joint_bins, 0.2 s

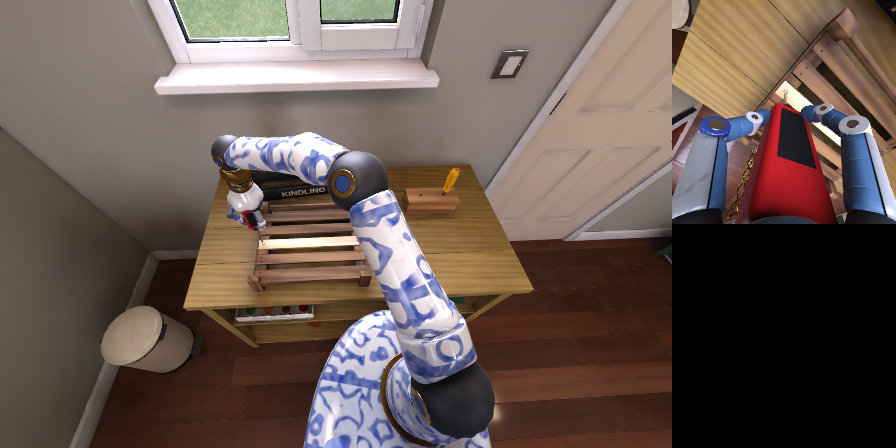R joints -31 58 43 64 -36 69 138, 420 482 182, -1 5 -100, 40 -92 -5, 40, tips 0 -25 145, 27 15 146, -24 13 145. Torso joints 576. Base. Camera 12 163 810, 57 10 -82, 17 -99 0

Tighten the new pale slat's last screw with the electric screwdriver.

128 128 128 128 128 128 128 45 128 128 128 128 128 128 128 128 128 128 128 128 128
